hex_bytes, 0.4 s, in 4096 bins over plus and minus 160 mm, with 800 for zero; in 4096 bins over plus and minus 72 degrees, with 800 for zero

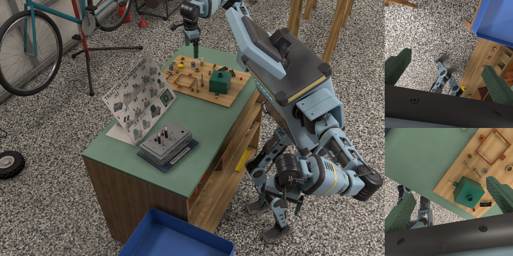R -42 1050 1616, 0 100 0, -36 0 93, 110. L 264 1142 755, 0 100 0, -91 0 41, 110. Base. Camera 1399, -3 70 71, 100 4 0

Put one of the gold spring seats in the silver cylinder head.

7C097986480582084A000800800800800800800000800800800
